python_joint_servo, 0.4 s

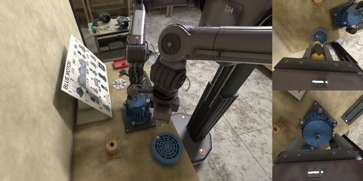R joints 90 8 -113 83 -67 2 31, 469 -1 208, 0 0 -100, -72 -70 0, 110. L joints 131 48 -131 113 -72 21 124, 448 247 386, -1 -1 -100, -42 -91 1, 32. Torso joints 911. Base. Camera 577 473 821, -14 -65 -75, -97 25 -3
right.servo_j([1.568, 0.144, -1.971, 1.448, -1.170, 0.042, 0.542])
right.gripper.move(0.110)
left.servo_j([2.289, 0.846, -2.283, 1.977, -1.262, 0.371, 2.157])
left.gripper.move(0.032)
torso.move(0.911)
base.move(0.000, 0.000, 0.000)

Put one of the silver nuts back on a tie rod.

right.servo_j([1.679, 0.280, -1.946, 1.611, -1.218, 0.086, 0.626])
right.gripper.move(0.070)
left.servo_j([2.288, 0.843, -2.282, 1.977, -1.261, 0.371, 2.160])
left.gripper.move(0.000)
